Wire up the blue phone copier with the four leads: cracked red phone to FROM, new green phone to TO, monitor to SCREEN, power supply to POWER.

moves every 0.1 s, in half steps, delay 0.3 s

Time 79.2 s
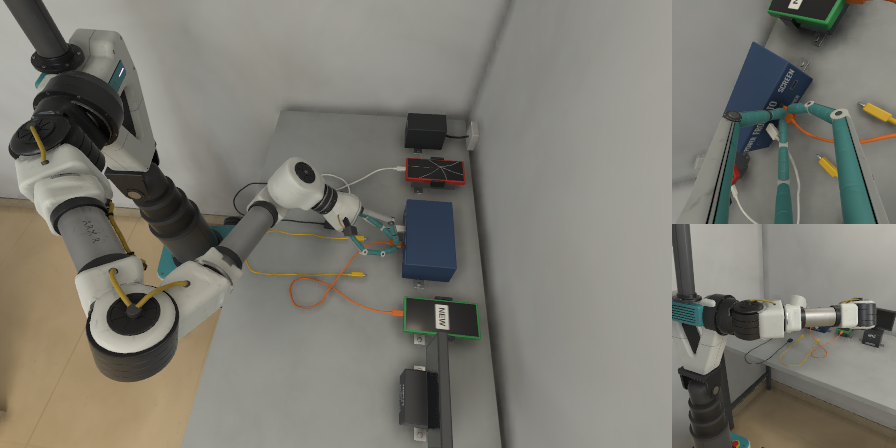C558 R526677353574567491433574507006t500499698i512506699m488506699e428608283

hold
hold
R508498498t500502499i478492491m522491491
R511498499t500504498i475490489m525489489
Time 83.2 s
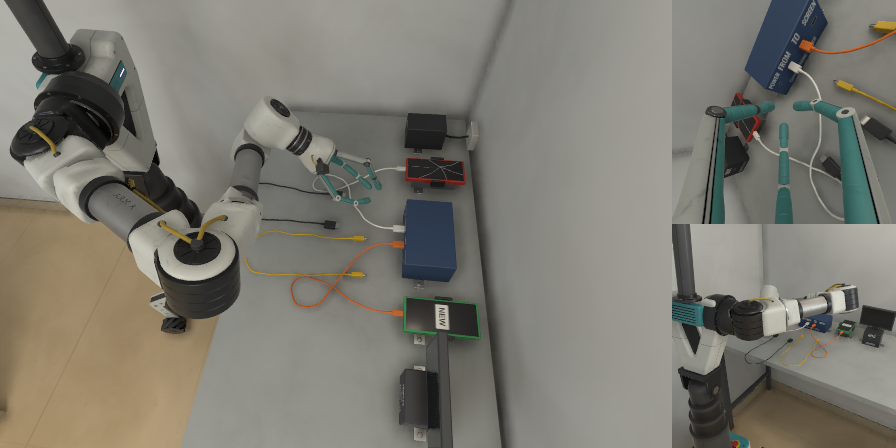C558 R511666386573568489433573509033t500477699i520511700m480511699e447603302

R454500638501502502500
R456500638501502502500e544500641
R454500637501504502500e535468649
R454500637e524438654
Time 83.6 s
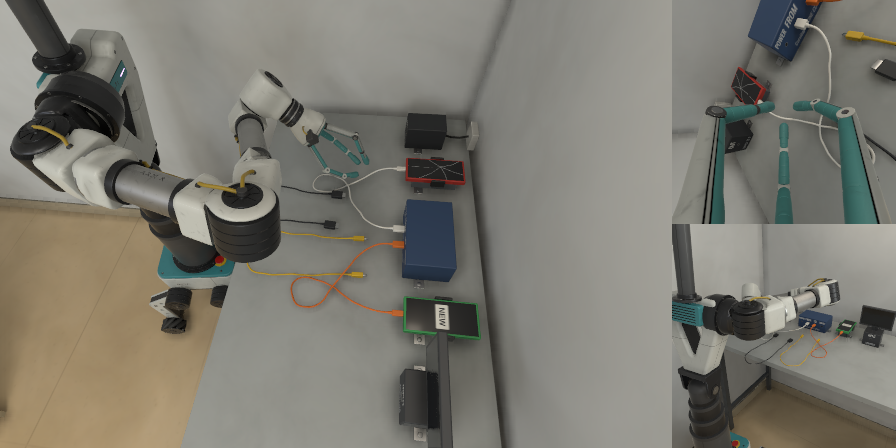C558 R505667406571569488432572510033t500477699i520511700m480511699e459604322

R455502634501504502500e513440655
R457506629e503442647
R461510615e495460631
R468510592e492476601
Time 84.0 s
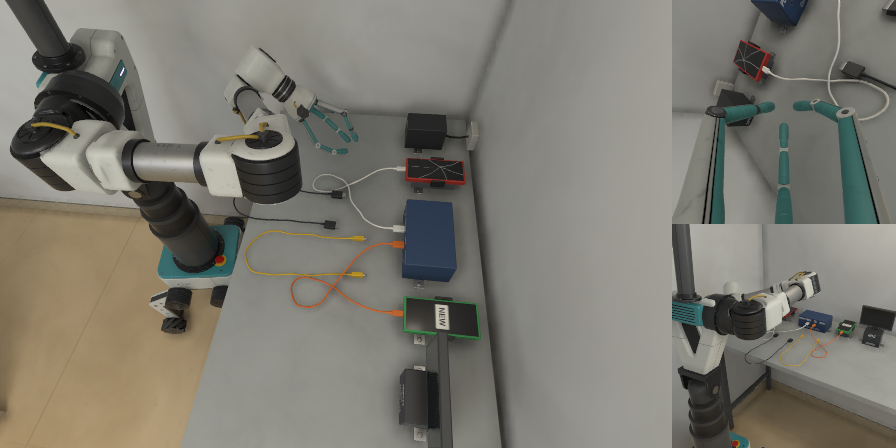C558 R498667427571570487431572512033t500477699i520511700m480511699e466601346

R477506568501500502500
R486504540
hold
hold
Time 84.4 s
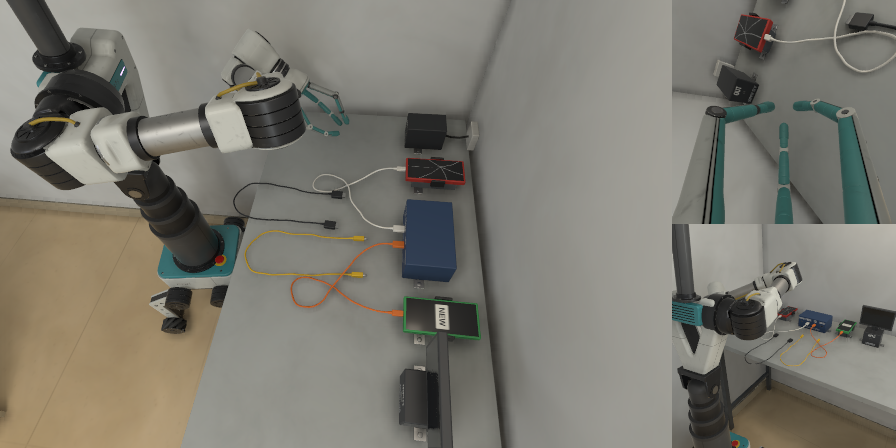C558 R493669444570570486431571513033t500477699i520511700m480511699e466593368

hold
hold
B499498500
B496490500
B491480500
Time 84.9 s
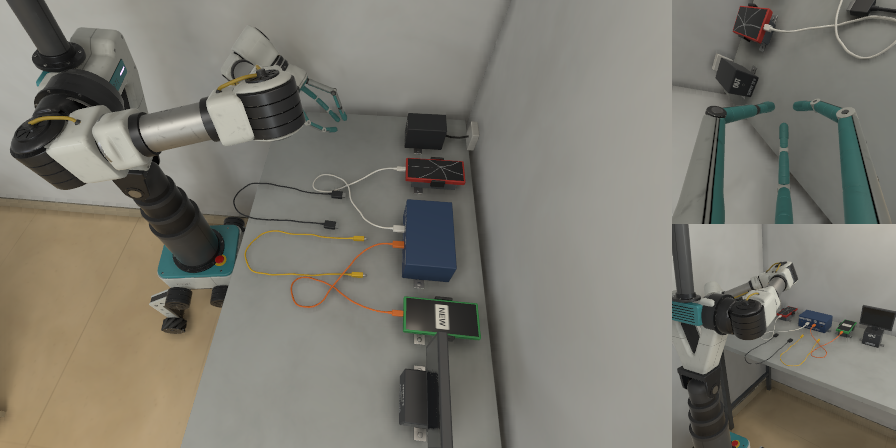C558 R492669448569571487430571513033t500477699i520511700m480511699e465593373

B485469500
B481459500
B477450499
B475445499
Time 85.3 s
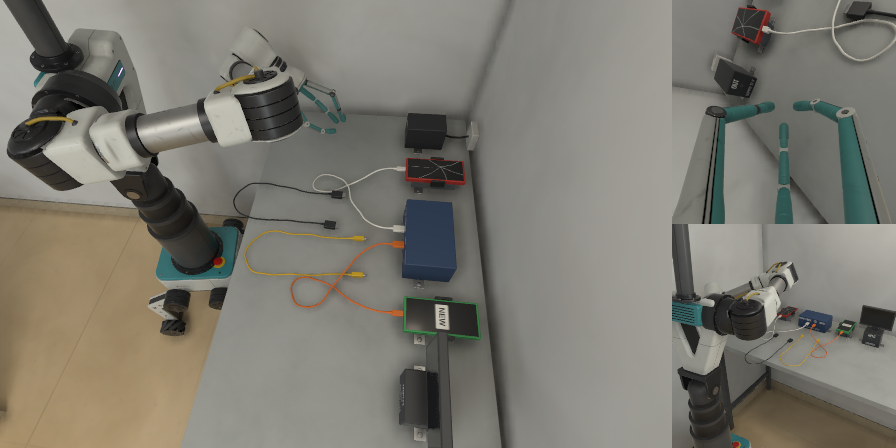C558 R490670446569571486430571512033t500477699i520511700m480511699e464593369

B473442500
B472440500
B471439500
B472441499
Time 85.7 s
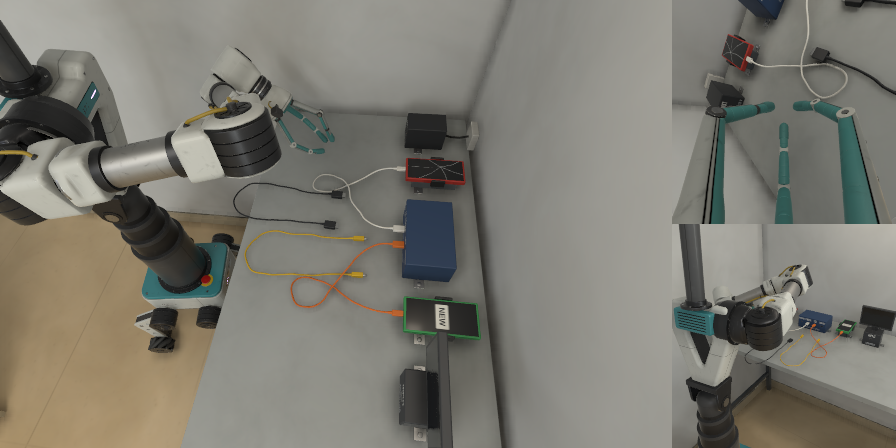C558 R482669424569571486430571513033t500477699i520511700m480511699e455593347

B474445499
B477451499
B481458500
B485467500
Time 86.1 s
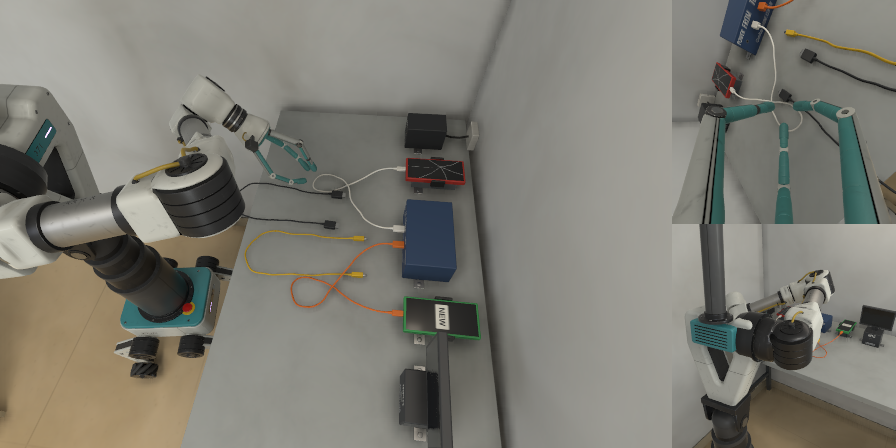C558 R471669398569571487430571513033t500477699i520511700m480511699e444593323

B489477500
B494488500
hold
R499500507
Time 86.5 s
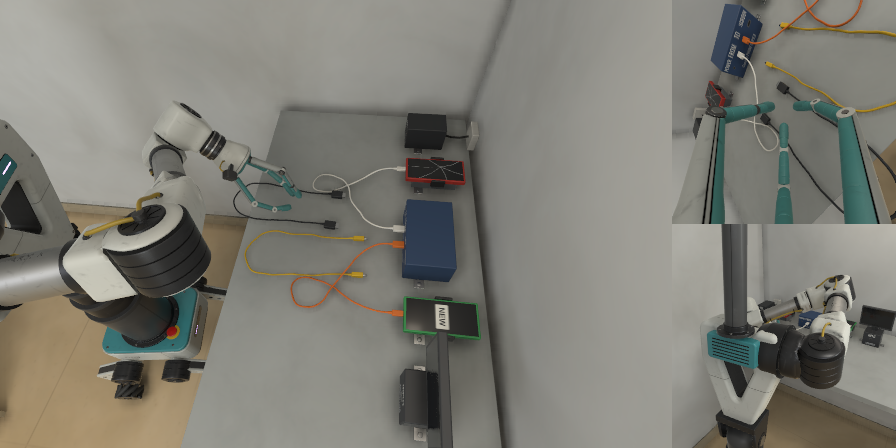C558 R463669379569571487430571513033t500477699i520511700m480511699e436593305

hold
hold
hold
hold
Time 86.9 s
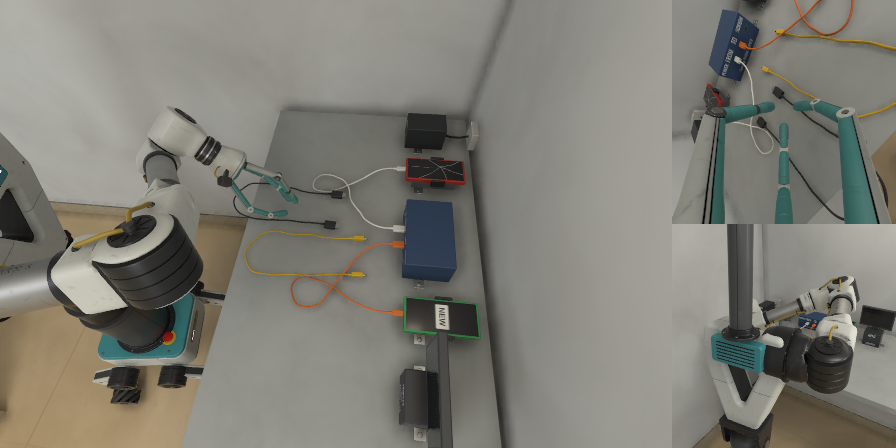C558 R462669377569571487430571513033t500477699i520511700m480511699e435593303

hold
hold
hold
hold
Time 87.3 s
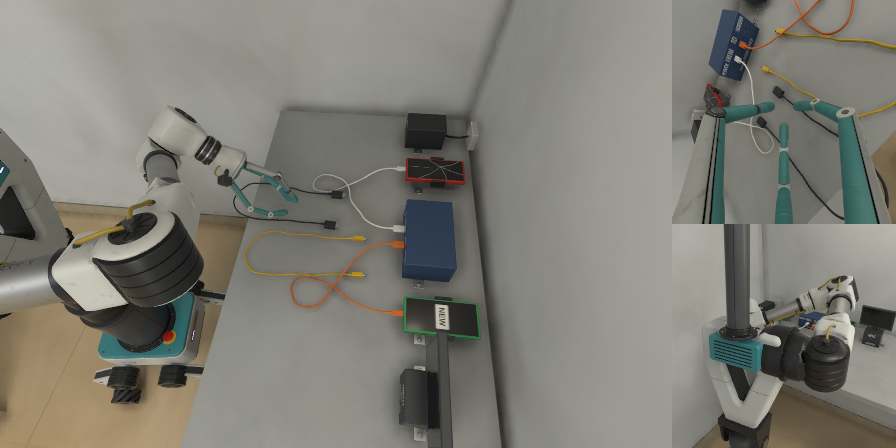C558 R462669377569571487430571513033t500477699i520511700m480511699e435593301

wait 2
R530512497
R561528493
R589540487500498500500
R598546487
R592546488
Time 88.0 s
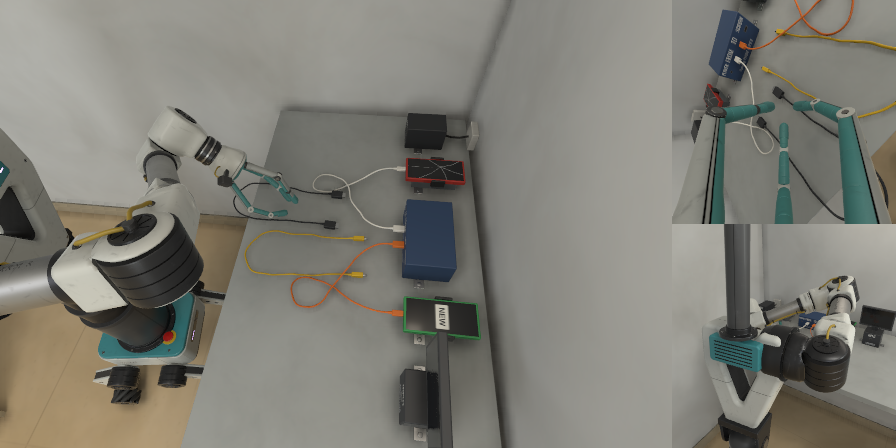C558 R462669376569571487430571513033t500477699i520511700m480511699e435593301

R581548489
R561550493
R541550494
R523546498
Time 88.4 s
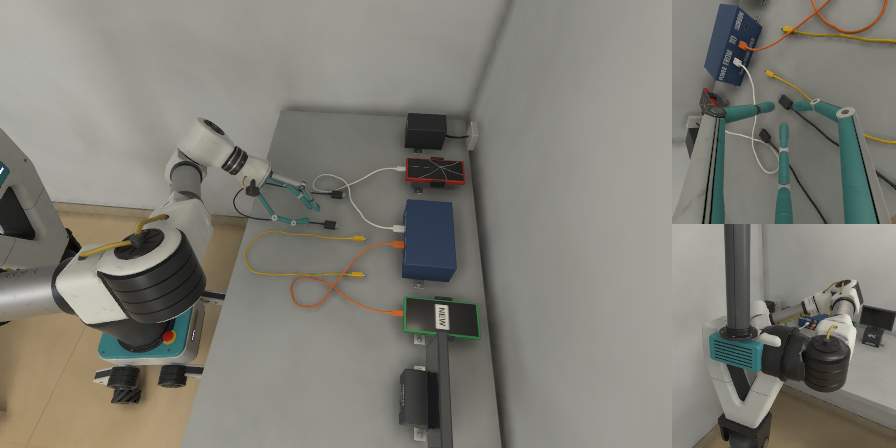C558 R476676374569571487430570513033t500477699i520511700m480511699e436597297

R511540499
R503526501
hold
hold
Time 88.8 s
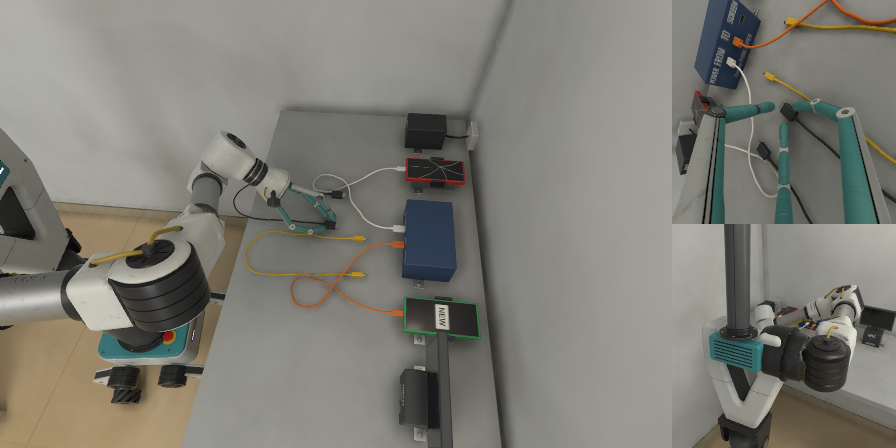C558 R485684373569571487430570512033t500477699i520511700m480511699e436602296

Ri501505500m500504501
Rt500504500i495501500m504501501
hold
R500506500t500504500i496502501m504502501
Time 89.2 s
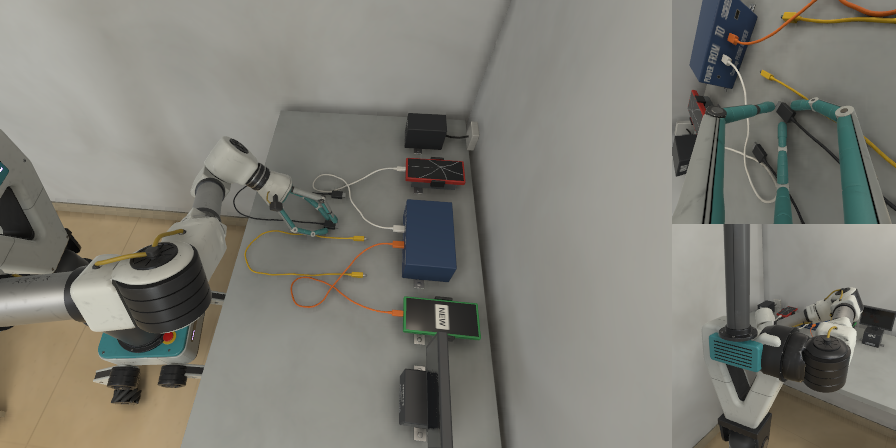C558 R485687373570571487431571512030t500477699i519507699m481508698e436604296

Rt500504500i496502501m504502501
Rt500504500i500504501m500504501
Rt500504501
Rt500504501
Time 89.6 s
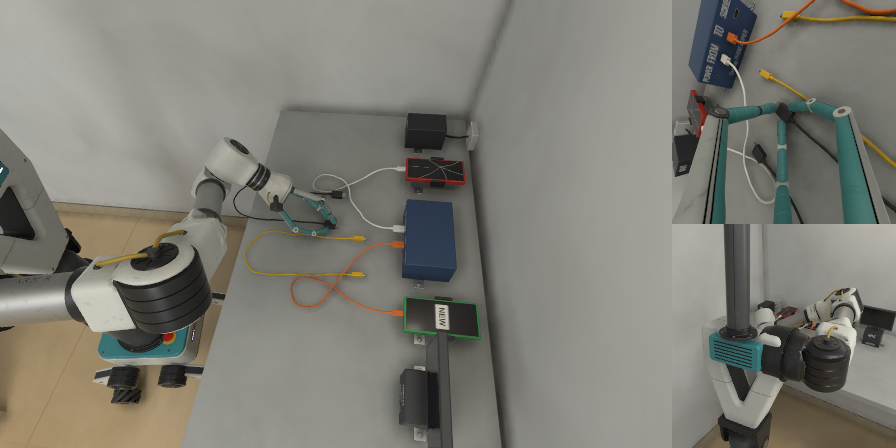C558 R485687373570571488430571513022t500482699i516505699m484505699e436604296

Rt500505500
Rt500506500
Rt500506500
Rt500506500
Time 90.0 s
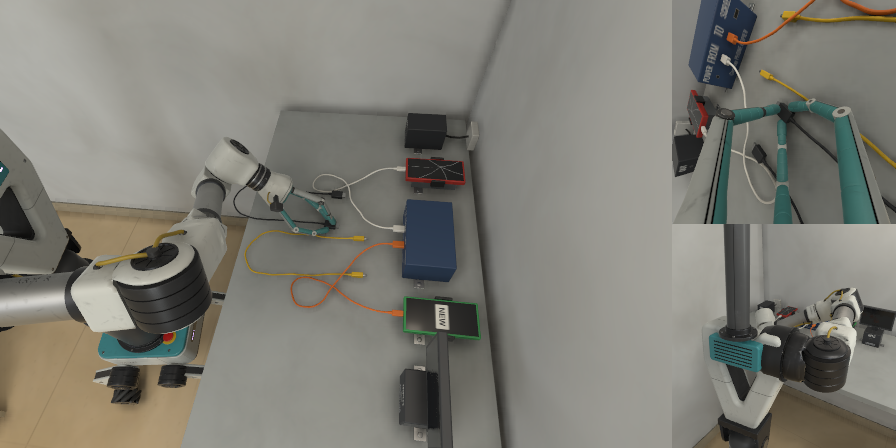C558 R485687373570571487431571513018t500487700i516505699m484505699e436604296

Rt500504498i495501499m505501499
Rt500507496i489497497m511497497
Rt500510495i485494495m515494495
R498500501
R498492501
R498482501m514496496
R498472501t500507498
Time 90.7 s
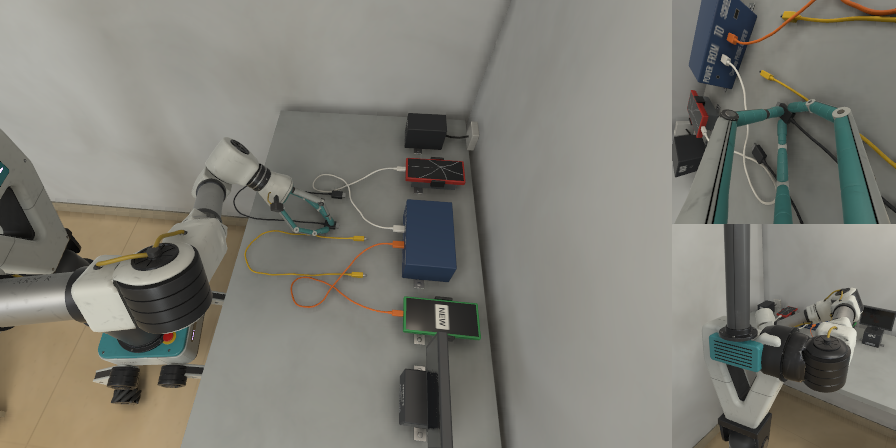C558 R485687373570571487431571513012t500493699i514505698m485505698e436604296

R496464502i485495495m515495495
R496462502t500504499m516494495e499476494
R496466502e498476496
R498472501
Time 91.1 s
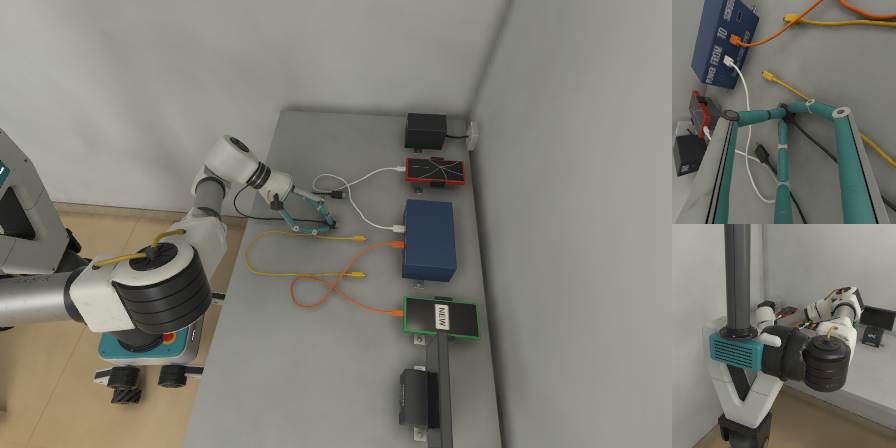C558 R486685373570571487430571512010t500496698i514505698m485506699e436603296

R498482501i485496495m515495495
hold
Ri484496495
hold
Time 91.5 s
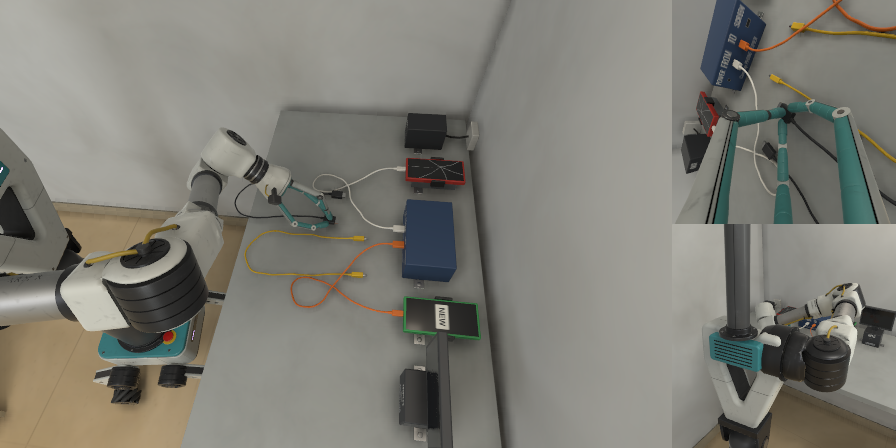C558 R485680373570571487430571512010t500496698i514505698m485506699e436599295

Rt500504499m515496495
Ri485496495
Rt500503499m516496495
Ri484496495
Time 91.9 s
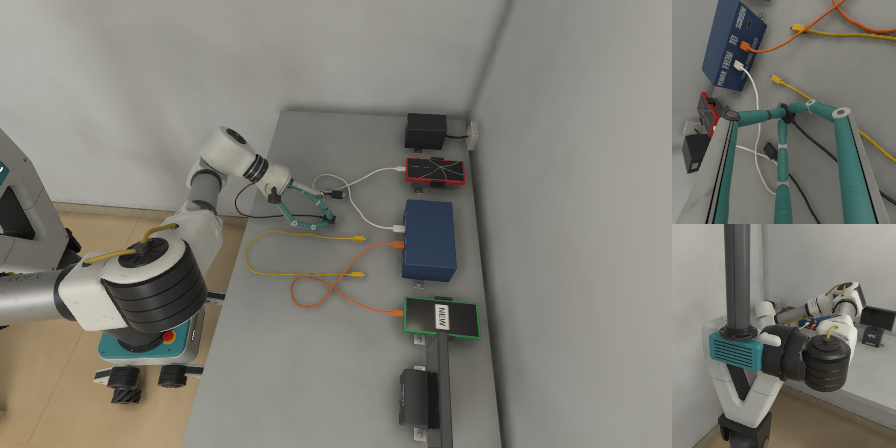C558 R485680373569571487430571512010t500496698i514506698m485506699e436598295

hold
hold
R498500501
hold
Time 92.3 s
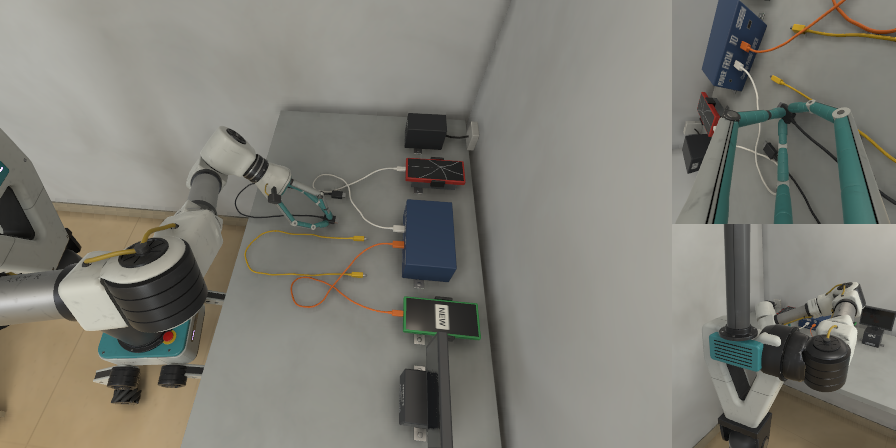C558 R485680373569571487430571512010t500496698i514506699m485506699e436598295

Ri484497495m516497494
R498498501
Rt500502499
hold
R499492498
R501470479
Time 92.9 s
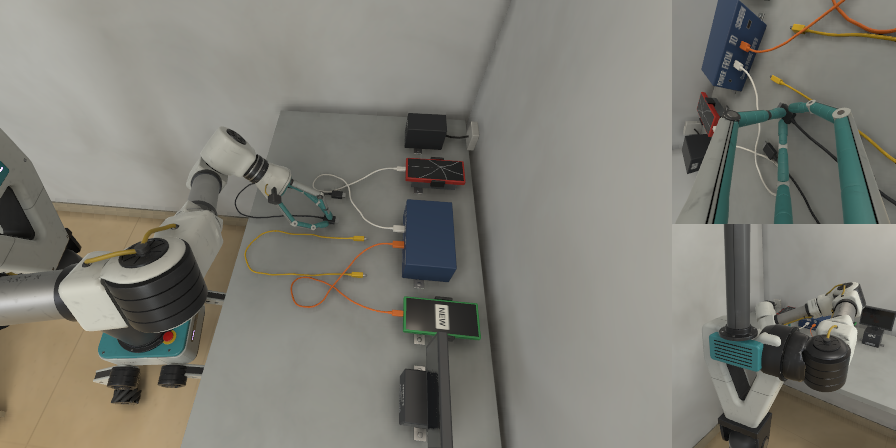C558 R485680373569571487430571512010t500497698i514507699m485507699e436599295

R505444454499498498500m517497495
R511436420
R515444396501496497500i484497495
R519464376
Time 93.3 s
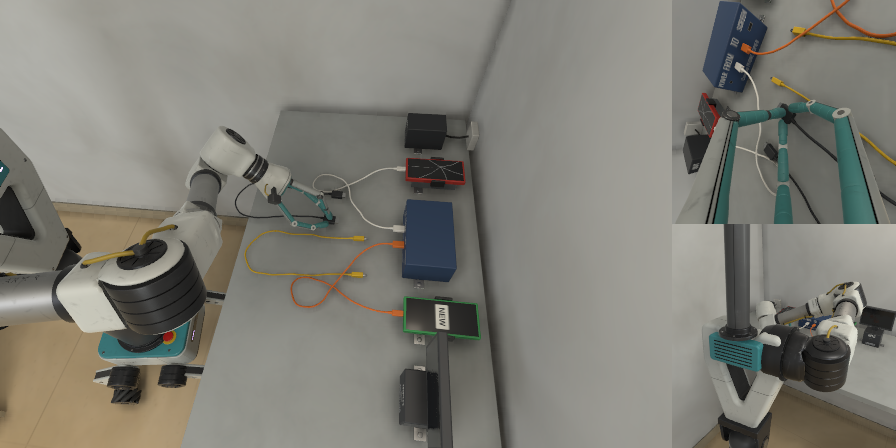C558 R486678371569571487430571512010t500496698i514507699m485507698e436598294

R520482365e478482364
R520492358499498498500m517497494e470486361
R521496356i483497494
R521498356499496498500
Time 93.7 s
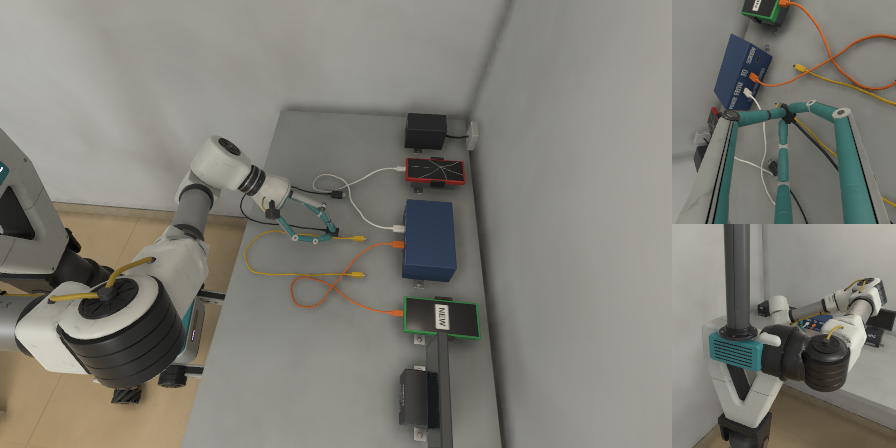C558 R488670355571570489431571512011t500497698i514507699m485507699e435592279

R521498357
R521498357
R521498357499498498500e431504371
R521498356499498498500e424508375
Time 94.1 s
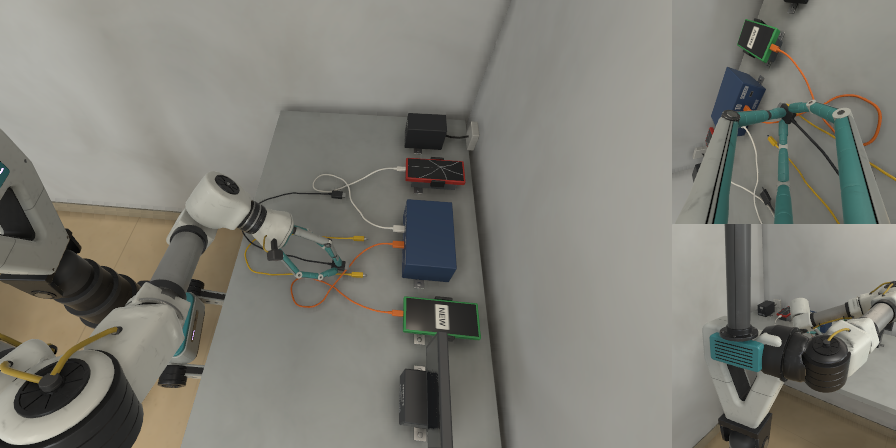C558 R492670336571569490431572511011t500497698i514507699m485507699e429590257

R521498356499498498500
R521498356499496498500e408534380
R521498356m517496494e402538385
R520500354498496496500
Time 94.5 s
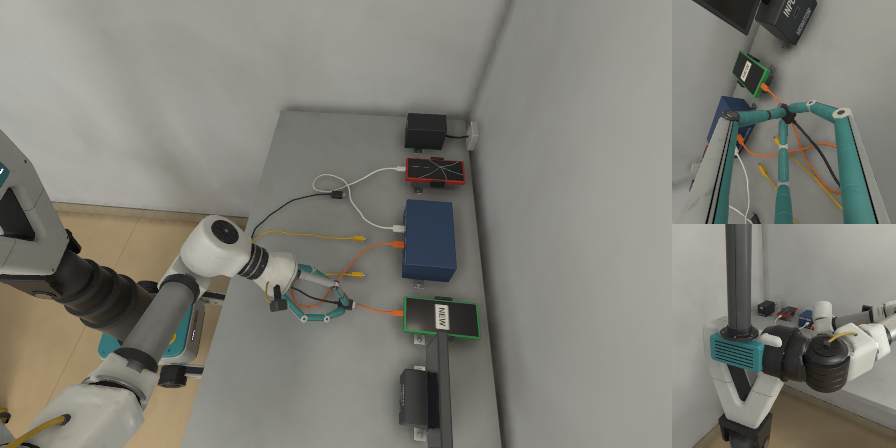C558 R496670311572569491432573510011t500497698i514507699m485507699e419591237

R522500359
R532514379
R540528406499498498500
R549538439499498498500e481538483
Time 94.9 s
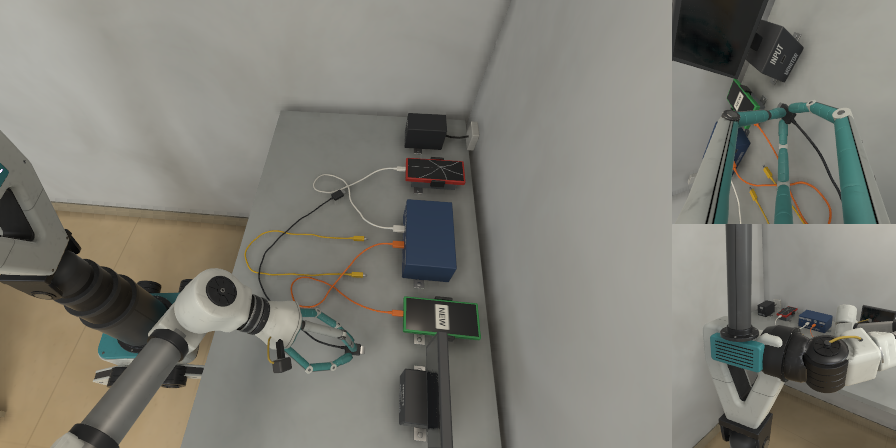C558 R499670288573568492432573508010t500497698i514507699m485507699e405595219

R551540467e501538497
R550528485e516528510
R543516493
R530502499
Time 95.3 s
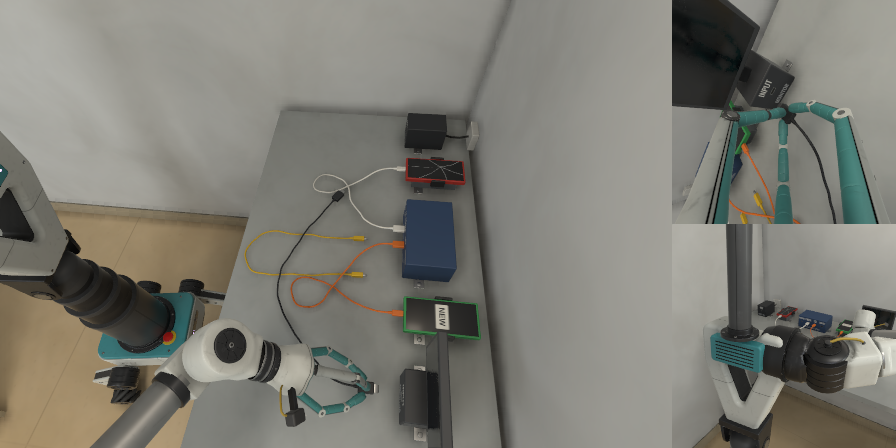C558 R505674274573568493433574507010t500497698i514507699m485507699e396599211

hold
hold
R501498502
hold
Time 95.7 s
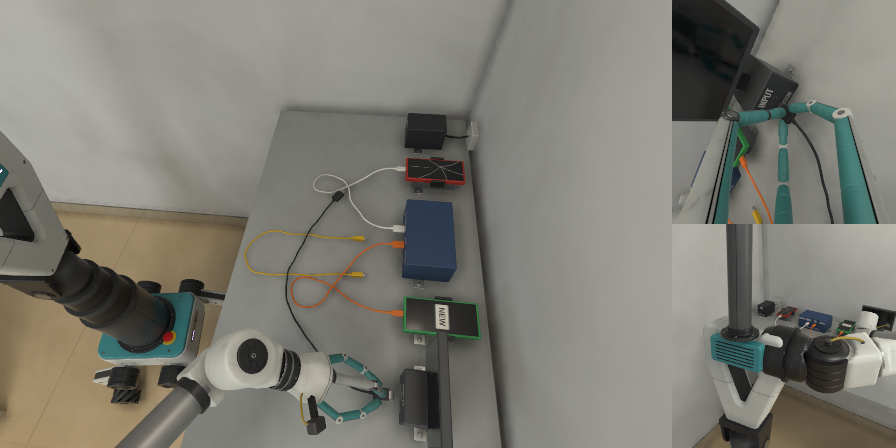C558 R512677272573567493433574507010t500497698i514507699m485507699e399603213

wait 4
R501496502
R505496502
R509496500
R509496500
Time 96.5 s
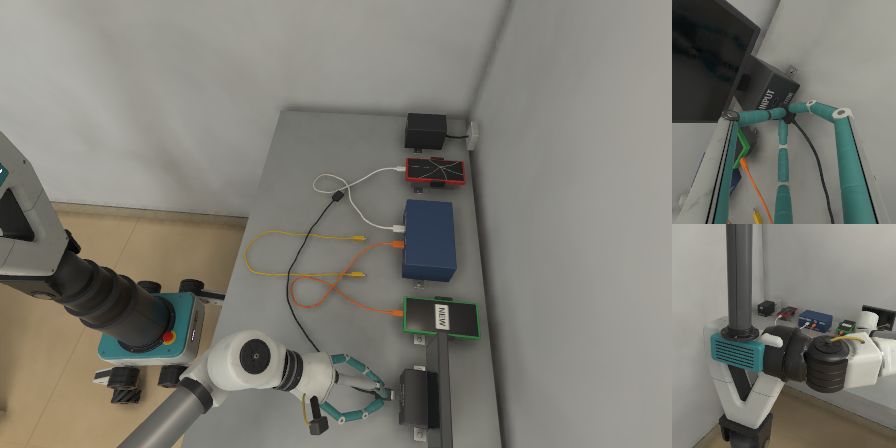C558 R513677272574567493433574507010t500497698i514507699m485507699e399603213

R509496500
R507496501
R510496502
R512496501
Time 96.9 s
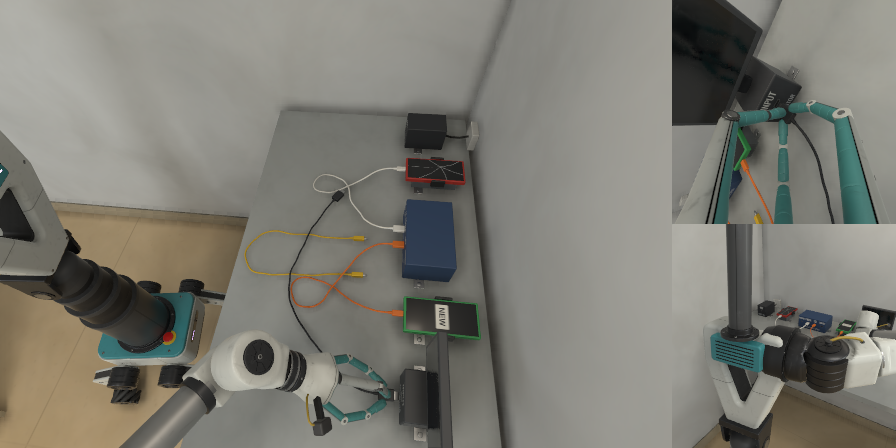C558 R514677272574567493433574507010t500497698i514507699m485507699e400603214

R515496499
R515496499
R513496499t500501500i483495494
Ri484494494
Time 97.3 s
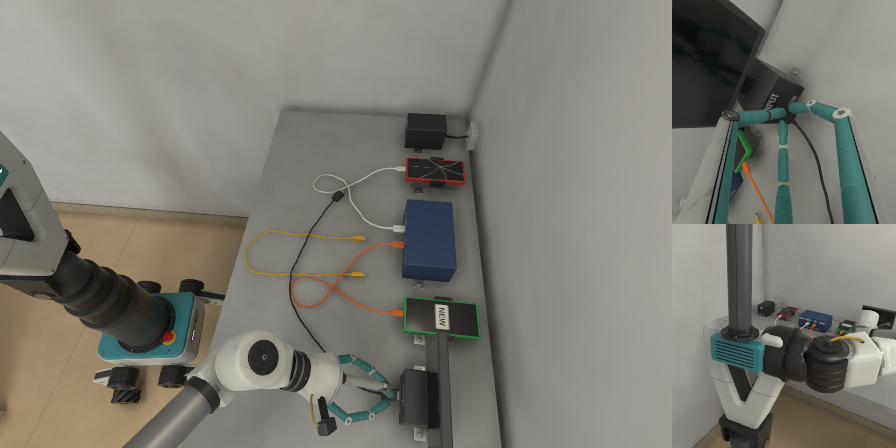C558 R516677272573567493433574507010t500497698i514507699m485507699e400603215

hold
Rm517494494
hold
hold
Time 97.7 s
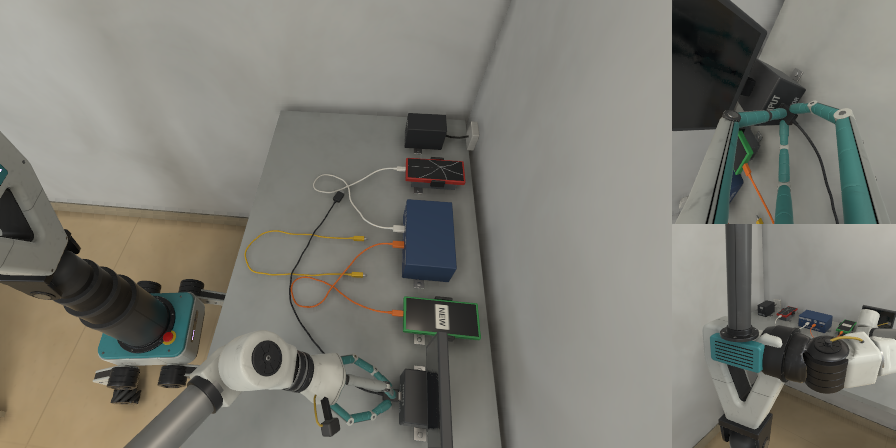C558 R517677271573568493433574507011t500498697i514509698m485509698e401602215

R509498500t500503499i476489490m524489490
R511498499t500504499i475489490m526489490
R515498499m525490490
R515498499i477491491m524491491
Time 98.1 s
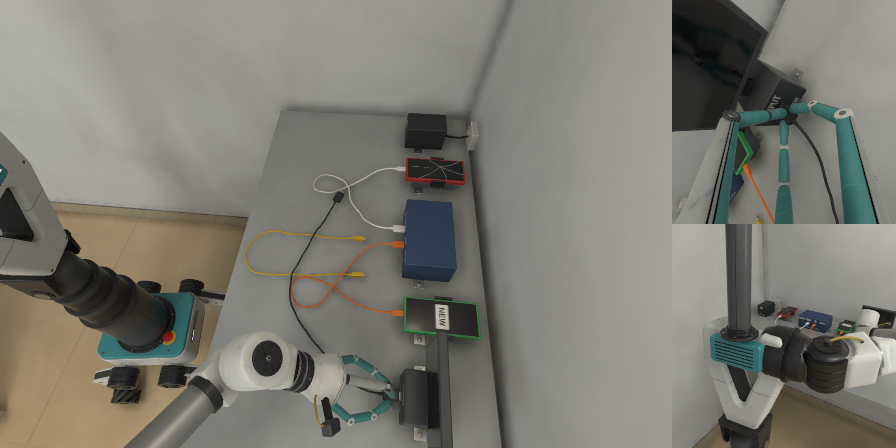C558 R517677271573568493433574507011t500498697i514509698m486509698e401602215

R515498499
Rt500502499
Rt500501500i477489491
hold
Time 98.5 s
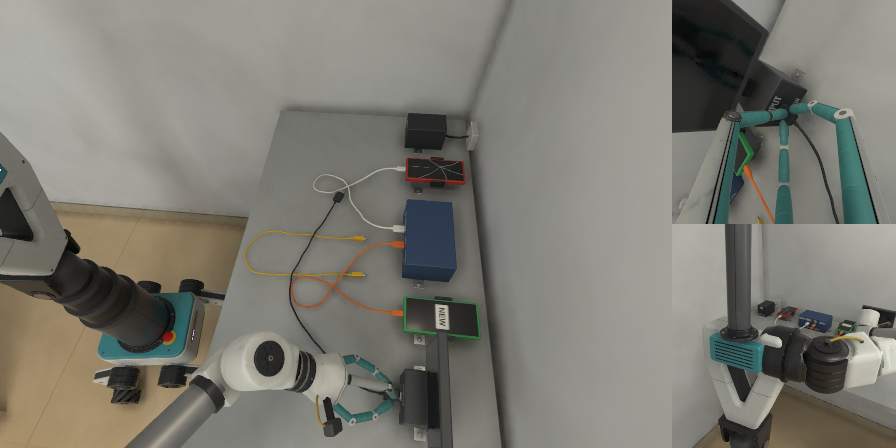C558 R518677271573568493433574507009t500500697i514509698m486509698e402602216

hold
Rt500502499i476490491m524491491
Ri476491491
hold
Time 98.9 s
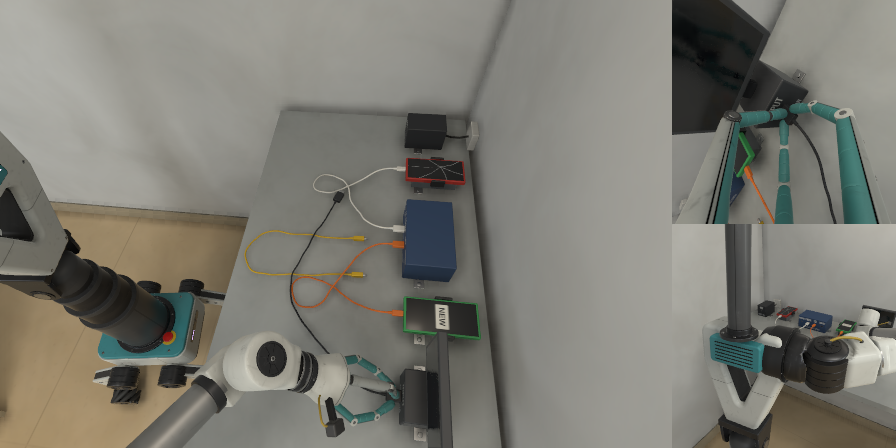C558 R518677271573568493433573507010t500499697i514509698m486509698e402602216

R503496501t500501500i488495496m513495496
R498496501t500500501i500499500m500500501
R492496502t500499500i501500500m499500500
R487498501t500498500i501500500m499500500
R482498504t500497500i501501500m499501499
R479498503t500497500i502502500m499502500
R479488503t500485501i507505500m492505500
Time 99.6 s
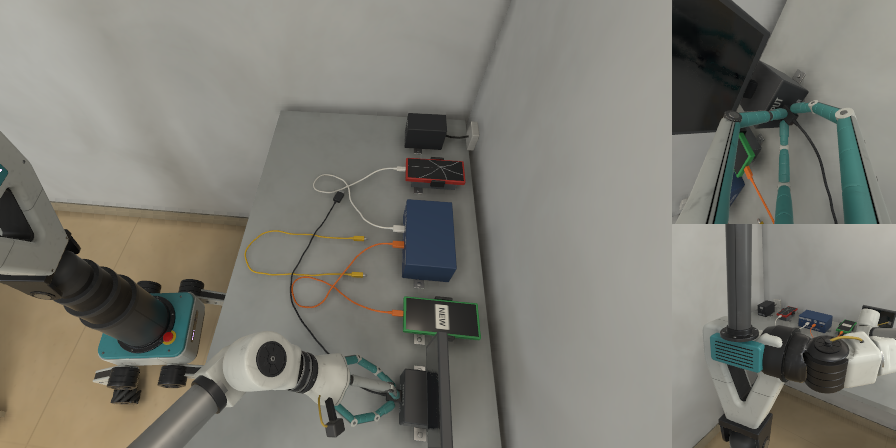C558 R518677271573567493433574507012t500499697i516509698m484509699e402603216

R481474502t500483502i507504501
R478452504t500486502m495503501
R468432506i500500501m500500501
R459432530500492500500t500498500i498498500m502499500e481468489
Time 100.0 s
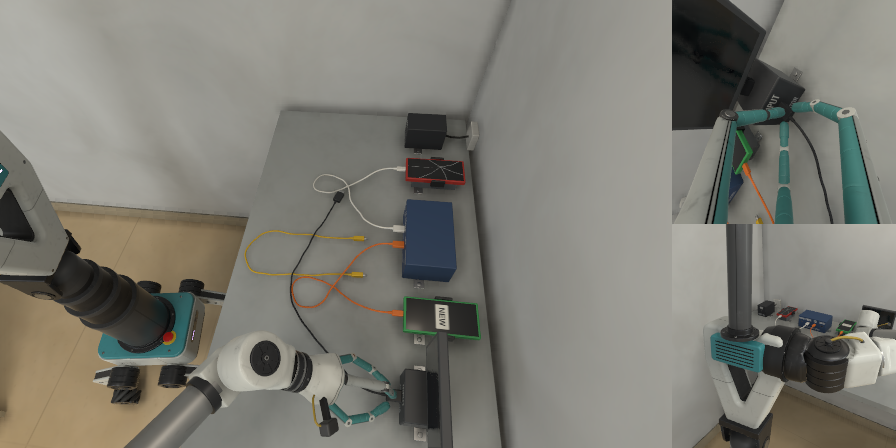C558 R516677271574567493433574507022t500492698i519511698m481511699e400603215

R456448567498478501500i497498500m503498500e488474493
R456474604499464503500m503498500e505480506
R457490630499456503500i498499500
R459496639499452503500
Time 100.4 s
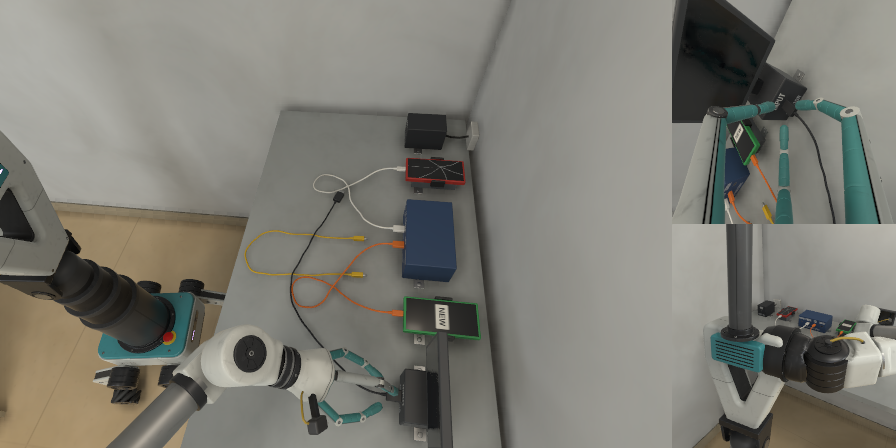C558 R512669272574567493433574506037t500478700i522513699m477514699e397600212

R456498642499450503500
R459498643499450503500
R459498643499450503500
R460498645500450500500
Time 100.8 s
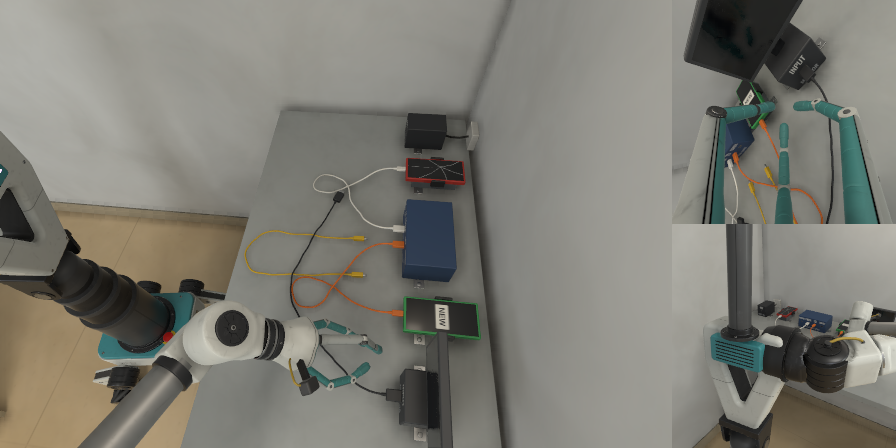C558 R506666290573568508432573492033t500478699i520512699m480512699e399597214

R460498645500448500500e538484539
R460500645501448502500e544484548
R460498645499448503500e548478555
R461500644499450503500e547476558
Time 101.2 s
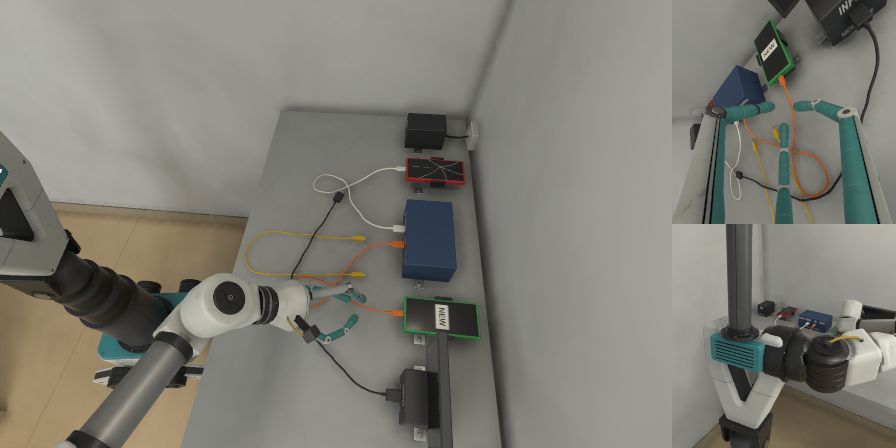C558 R500666313568569526436572474033t500478699i520511699m480512699e405596219

R461498644498450501500
R461500644500450500500
R461506644501450502500
R464516640501450502500
